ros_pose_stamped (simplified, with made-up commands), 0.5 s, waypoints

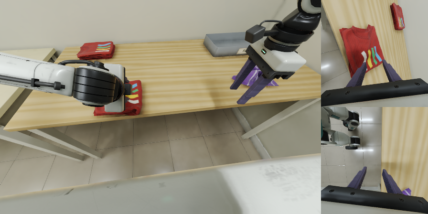R 376 -320 142, 0 0 -100, 99 -15 0, 60. L 478 97 105, 68 2 -73, 73 -13 68, 61. Base. Head -7 54. Camera 142 -8 433, 58 -7 -81, -12 -99 0
right_pose: {position: {x: 0.3760, y: -0.3201, z: 0.1417}, orientation: {x: -0.758, y: -0.653, z: 0.001, w: 0.000}}
right_gripper: {position: 0.0599}
left_pose: {position: {x: 0.4782, y: 0.0965, z: 0.1045}, orientation: {x: 0.695, y: 0.618, z: 0.282, w: 0.236}}
left_gripper: {position: 0.0607}
base: {forward: 0.0000, left: 0.0000, turn_left: 0.000}
head: {pan: -0.120, tilt: 0.949}

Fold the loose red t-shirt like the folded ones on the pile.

right_pose: {position: {x: 0.3760, y: -0.3205, z: 0.1416}, orientation: {x: -0.758, y: -0.653, z: 0.000, w: 0.001}}
left_pose: {position: {x: 0.5018, y: 0.0841, z: 0.1031}, orientation: {x: 0.776, y: 0.406, z: 0.461, w: 0.139}}
left_gripper: {position: 0.0577}
base: {forward: 0.0002, left: -0.0001, turn_left: 0.000}
head: {pan: -0.117, tilt: 0.948}
